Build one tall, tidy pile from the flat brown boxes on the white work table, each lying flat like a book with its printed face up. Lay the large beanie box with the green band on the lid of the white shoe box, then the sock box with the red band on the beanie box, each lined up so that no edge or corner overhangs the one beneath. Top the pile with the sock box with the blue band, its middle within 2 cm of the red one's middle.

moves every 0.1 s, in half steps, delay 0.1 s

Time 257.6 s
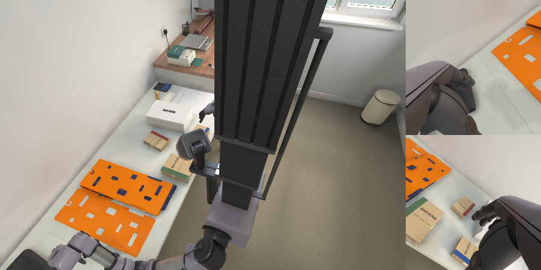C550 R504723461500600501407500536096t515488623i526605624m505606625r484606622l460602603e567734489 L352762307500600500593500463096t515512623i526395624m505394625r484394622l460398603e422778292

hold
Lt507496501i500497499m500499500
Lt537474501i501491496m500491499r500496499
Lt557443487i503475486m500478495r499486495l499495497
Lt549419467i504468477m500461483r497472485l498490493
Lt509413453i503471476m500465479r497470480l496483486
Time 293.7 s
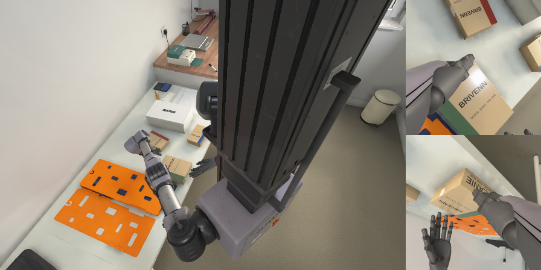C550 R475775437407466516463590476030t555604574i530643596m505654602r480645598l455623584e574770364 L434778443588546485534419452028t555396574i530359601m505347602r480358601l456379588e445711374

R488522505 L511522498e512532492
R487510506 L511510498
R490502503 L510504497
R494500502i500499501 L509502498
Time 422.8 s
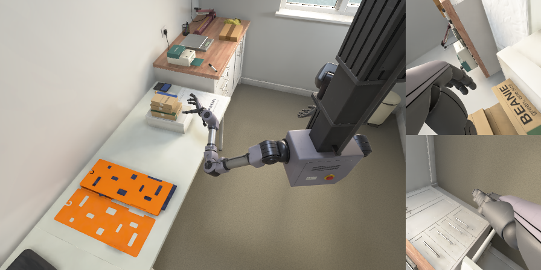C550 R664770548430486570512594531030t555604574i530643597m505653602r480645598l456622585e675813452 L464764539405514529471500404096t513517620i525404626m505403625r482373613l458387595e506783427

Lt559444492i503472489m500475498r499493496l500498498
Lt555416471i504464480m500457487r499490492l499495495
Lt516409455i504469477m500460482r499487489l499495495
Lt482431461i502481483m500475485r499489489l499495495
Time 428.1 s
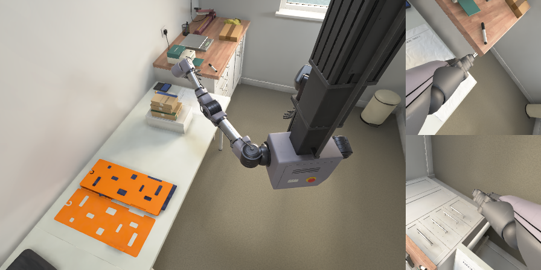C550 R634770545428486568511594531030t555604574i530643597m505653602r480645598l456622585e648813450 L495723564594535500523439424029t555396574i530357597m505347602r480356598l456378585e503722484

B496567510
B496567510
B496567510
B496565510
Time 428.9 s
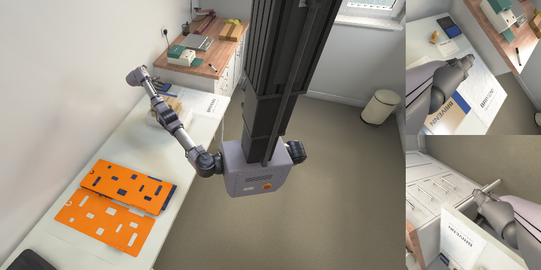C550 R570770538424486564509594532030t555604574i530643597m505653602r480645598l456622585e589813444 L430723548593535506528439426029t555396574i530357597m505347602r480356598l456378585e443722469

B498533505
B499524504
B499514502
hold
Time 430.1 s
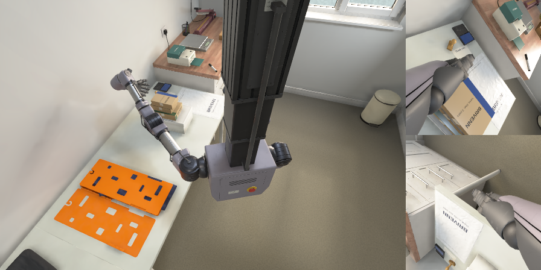C550 R552770535423486563509594532030t555604574i530643597m505653602r480645598l456622585e573813441 L412724542593535507529439426029t555396574i530357597m505347602r480356598l456378585e426723464

L501558502
L501566502
L501570502
L500570500
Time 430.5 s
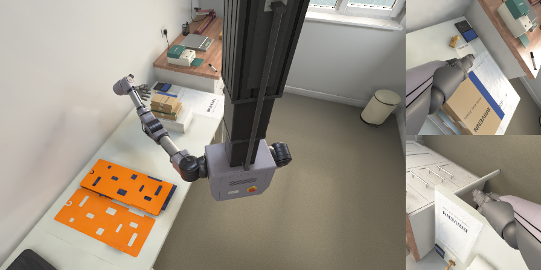C550 R551770535423486563509594532030t555604574i530643597m505653602r480645598l456622585e573813441 L412736543593535507529439426029t555396574i530357597m505347602r480356598l456378585e424736463

L500554500
L502540499
L506522498
L509512498
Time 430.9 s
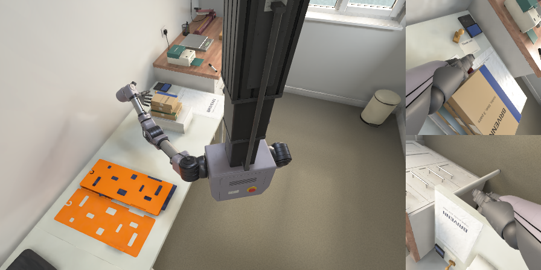C550 R551770535423486563509594532030t555604574i530643597m505653602r480645598l456622585e573813441 L413748543593535507529439426029t555396574i530357597m505347602r480356598l456378585e423747461

L509502498
L507500499
L506500498
L506500498
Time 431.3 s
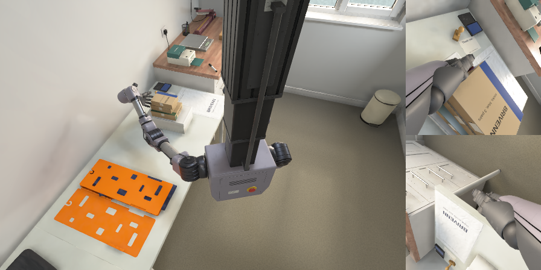C550 R551770535423486563509594532030t555604574i530643597m505653602r480645598l456622585e573813441 L414749542593535507529439426029t555396574i530357597m505347602r480356598l456378585e423750460

L506500498
L507498499l500501501
L509500498
L509500498
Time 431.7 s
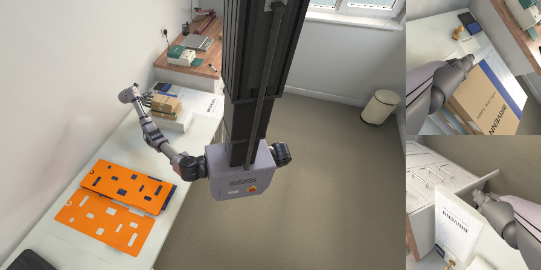C550 R551770535423486563509594532030t555604574i530643597m505653602r480645598l456622585e573813441 L415749542593536507529439426029t555396574i530357597m505347602r480355597l456378584e423752459

L509500498l500501502
L509500498
L509500498
L509502498l500501501
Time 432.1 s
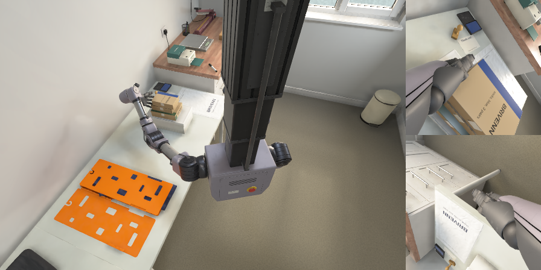C550 R551770535423486563509594532030t555604574i530643597m505653602r480645598l456622585e573813441 L417749541593536507529439426029t555396574i530357597m505347602r480355597l456378585e423754458

Ll500500499
L504500499l500500499
Ll500501501
hold
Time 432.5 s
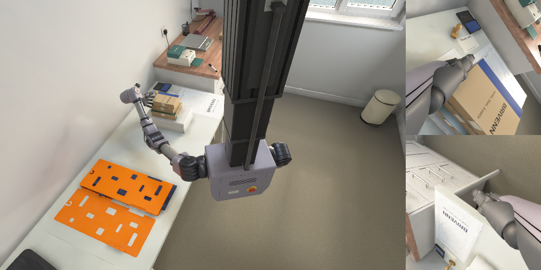C550 R551770535423486563509594532030t555604574i530643597m505653602r480645598l456622585e573813441 L418749541593536507529439426029t555396574i530357597m505346602r480355597l456378584e423755458

hold
L498500501l500501502
L494500502
L491498502
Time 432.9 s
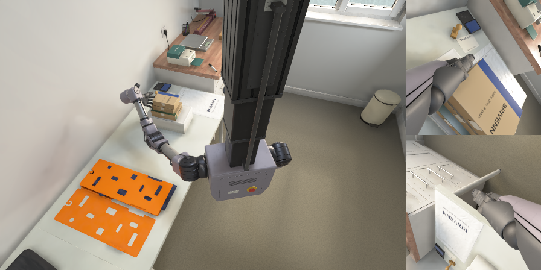C550 R551770535423486563509594532030t555604574i530643597m505653602r480645598l456622585e573813441 L418749541593536507529439426029t555396574i530357597m505347602r480355597l456378585e423755458

L490492503l500499499
L491480505l500498498
L497466505
L501450510l500499498
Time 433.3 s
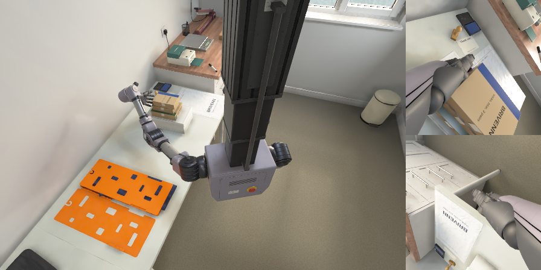C550 R551770535423486563509594532030t555604574i530643597m505653602r480645598l456622585e573813441 L416746542593535507529439426029t555396574i530357597m505347602r480355598l456377585e423751459

L505442515
L507438520
L507438523l500499499
L505446522
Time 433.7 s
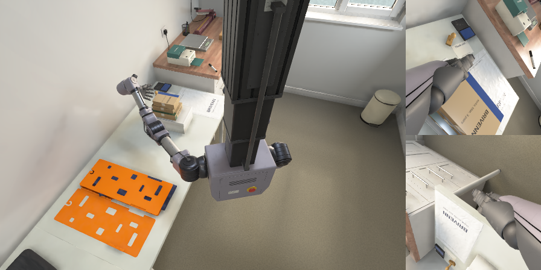C550 R551770535423486563509594532030t555604574i530643597m505653602r480645598l456622585e573813441 L417734545593535507529439426029t555396574i530357597m505347602r480355598l456379586e426739464

L504458517
L505474512l500499498
L504486505
L501496502
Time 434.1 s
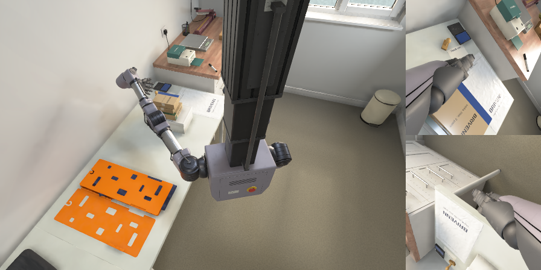C550 R551770535423486563509594532030t555604574i530643597m505653602r480645598l456622585e573813441 L418726548593535507528439426029t555396574i530357597m505347602r480355598l456378586e430721466

Ll500499499
hold
Ll500498498
Ll500498498
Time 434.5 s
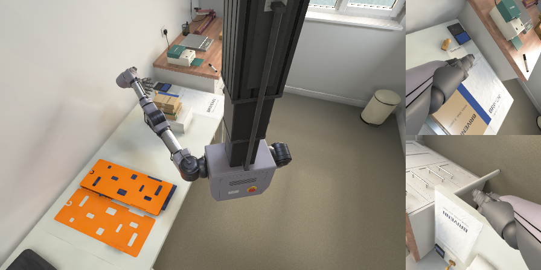C550 R551770535423486563509594532030t555604574i530643597m505653602r480645598l456622585e573813441 L418725549593535507529439426029t555396574i530357597m505347602r480355598l456378586e430720466

L500498500501500502500
L498494501501500504500
L500486500502500509500
L503476500505500515500
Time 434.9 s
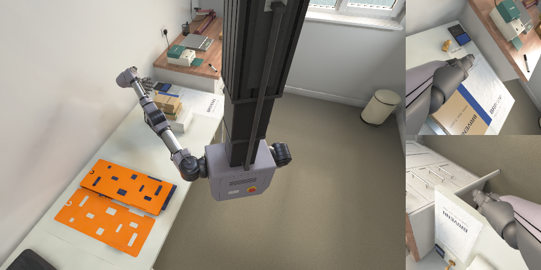C550 R552770535423486563509594532030t555604574i530643597m505653602r480645598l456622585e573813441 L418725549592537507530440426029t555396574i530357597m505347602r480355598l456377585e430719466

L503470500507500520500
L503464500508500522500
L502468499507500520500
L502472499504500517500
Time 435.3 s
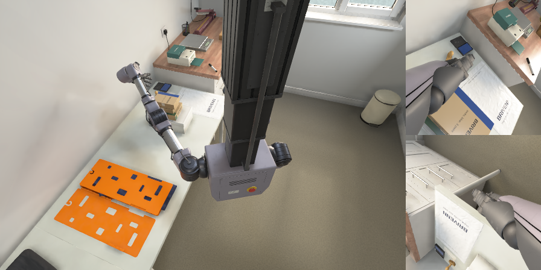C550 R551770535423486563509594532030t555604574i530643597m505653602r480645598l456622585e573813441 L418718549586550510539449423029t555396574i530357597m505347602r480355598l456377585e432719467

L502484499503500510500
L501490502502502506500
L500498500
hold
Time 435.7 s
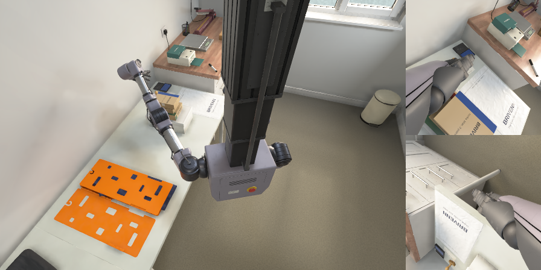C550 R552770535423486563509594532030t555604574i530643597m505653602r480645598l456622585e573813441 L418715549582556510542454422029t555396574i530357597m505347602r480355598l456377585e434717468

hold
hold
Lt503502501i500501501l500499498
Lt519519511i499509510m500506506r500502502l500499499
Lt522548530i497523520m500521516r501511510l501502503
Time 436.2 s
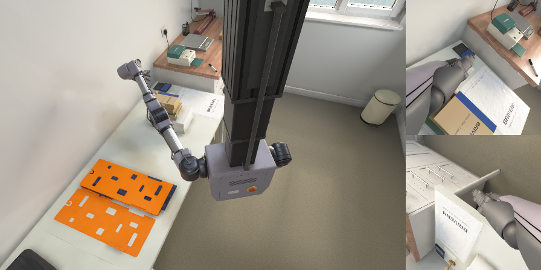C550 R551770535423486563509594532030t555604574i530643597m505653602r480645598l456622585e573813441 L418715549582556510542454422029t556396575i530357598m505347602r480355598l456377585e434717468

Lt500575544i496531523m500534519r502522517l502508508
Lt456589539i497523514m500535514r503526518l504516515
Lt441569521i498516508m500523508r502520511l504517514
Lt459540504m500513503r502516507
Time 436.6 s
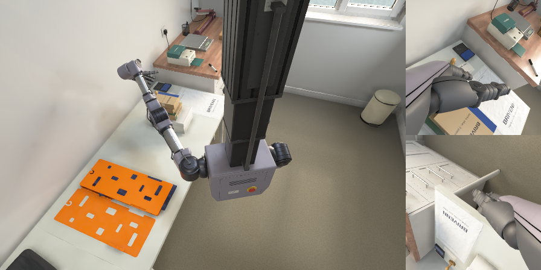C550 R551770535423486563509594532030t555604574i530643597m505653602r480645598l456622585e573813441 L418715549582556510542454422071t562470620i527388622m505381622r482376614l458386594e434717468

Lt484519497r501510504l501506504
Lt492507498l501503502
hold
Lr500501500l500500501
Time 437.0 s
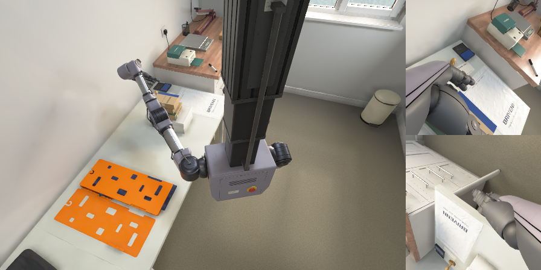C550 R551770535423486563509594532030t555604574i530643597m505653602r480645598l456622585e573813441 L418715549582556510542454422096t520512623i526394624m505393625r484393622l460398603e434717468

hold
hold
hold
hold
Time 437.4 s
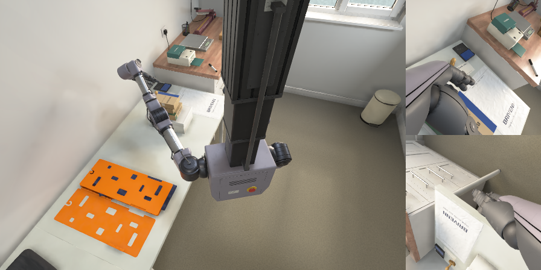C550 R551770535423486563509594532030t555604574i530643597m505653602r480645598l456622585e573813441 L418715549582556510542454422096t516512623i526394624m505394625r484394622l461399604e434717468

hold
hold
hold
hold
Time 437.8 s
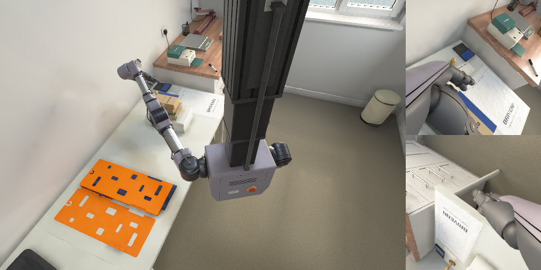C550 R551770535423486563509594532030t555604574i530643597m505653602r480645598l456622585e573813441 L418715549582556510542454422096t516512623i526394624m505394625r484394622l461399604e434717468

hold
hold
hold
hold
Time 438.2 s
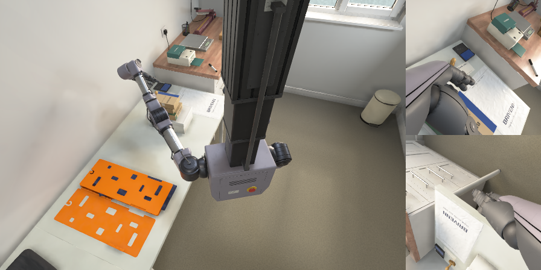C550 R551770535423486563509594532030t555604574i530643597m505653602r480645598l456622585e573813441 L418715549582556510542454422096t516512623i526394624m505394625r484394622l461399604e434717468

done
